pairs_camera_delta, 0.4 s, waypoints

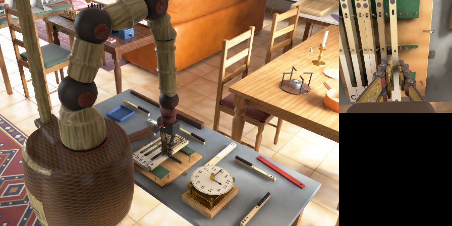R -7 177 1604, -2 84 54, 74 37 -55, 11. Base. Camera 1095, 2 -84 -54

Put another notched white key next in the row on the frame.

position x=+0 y=+7 z=+5 rotation rx=+0.1 ry=+0.0 rz=-0.1 grip=-11 | base forward=+0 left=+0 turn_left=+0.0
